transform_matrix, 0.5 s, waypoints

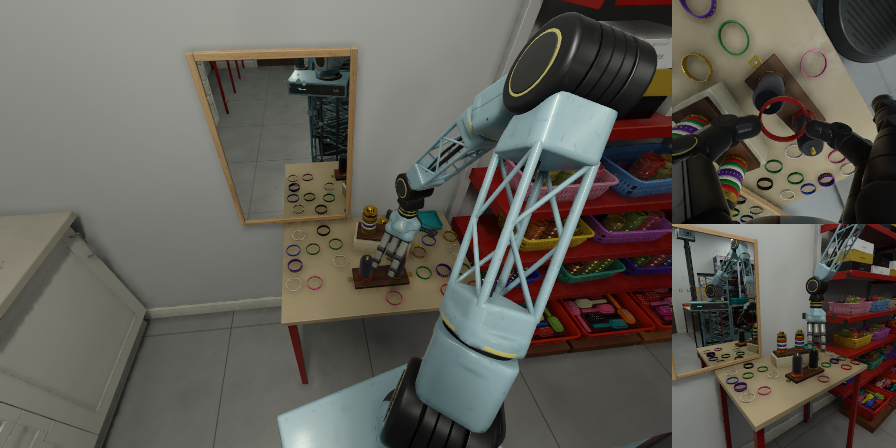R 554 -248 175, -1 2 -100, -56 83 2, 48, tips 0 -37 160, 30 106 170, 0 34 161, -30 106 170. Base. Camera 16 175 956, 66 -24 -71, -34 -94 0
matrix: -0.831 -0.556 -0.012 0.554 -0.556 0.831 0.022 -0.248 -0.003 0.025 -1.000 0.175; gripper: 0.048; thumb: 0.000 -0.037 0.160; index: 0.030 0.106 0.170; middle: 0.000 0.034 0.161; ring: -0.030 0.106 0.170
base: 0.000 0.000 0.000

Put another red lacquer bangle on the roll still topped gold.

matrix: -0.815 -0.580 -0.011 0.563 -0.580 0.815 0.016 -0.269 0.000 0.019 -1.000 0.162; gripper: 0.033; thumb: 0.000 -0.024 0.155; index: 0.030 0.101 0.174; middle: 0.000 0.016 0.154; ring: -0.030 0.100 0.174
